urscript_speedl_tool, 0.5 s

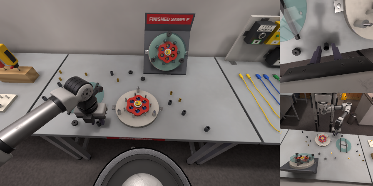R -188 520 262, 0 100 0, 100 0 -4, 34. Base. Head 3 50. Camera 550, 0 77 64, 100 0 0

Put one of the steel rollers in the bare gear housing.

speedl(in_tool([0.000, 0.000, 0.000, 0.02, 0.00, 0.00]), a=5)
rq_move(255)
set_base([0.000, 0.000, 0.000])
set_head([0.00, 0.00])
